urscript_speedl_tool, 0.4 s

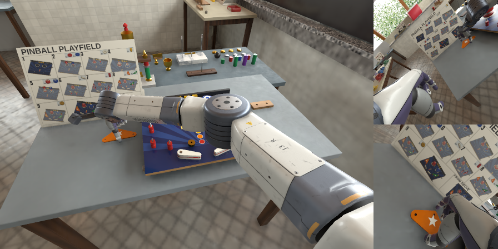R -268 515 493, 0 100 0, -40 0 92, 46, tips 15 5 124, 15 88 125, 7 43 74, -10 40 66, -21 39 59. L -504 323 142, 0 100 0, 12 0 -99, 18, tips 15 -24 124, 15 -70 125, 6 -44 74, -10 -40 66, -21 -39 59. Base. Head -13 44. Camera 1330, 0 70 72, 100 0 0

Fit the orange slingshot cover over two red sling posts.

speedl(in_tool([-0.001, 0.001, 0.004, 0.00, 0.00, 0.00]), a=5) # right
rq_move(159) # right
set_thumb([0.000, 0.018, 0.000]) # right
set_index([0.000, -0.016, 0.000]) # right
set_middle([0.000, 0.000, 0.000]) # right
set_ring([0.000, 0.000, 0.000]) # right
set_little([0.000, 0.000, 0.000]) # right
speedl(in_tool([0.000, 0.000, 0.000, 0.00, 0.00, 0.00]), a=5) # left
rq_move(207) # left
set_thumb([0.000, 0.000, 0.000]) # left
set_index([0.000, 0.000, 0.000]) # left
set_middle([0.000, 0.000, 0.000]) # left
set_ring([0.000, 0.000, 0.000]) # left
set_little([0.000, 0.000, 0.000]) # left
set_base([0.000, 0.000, 0.000])
set_head([0.00, 0.00])
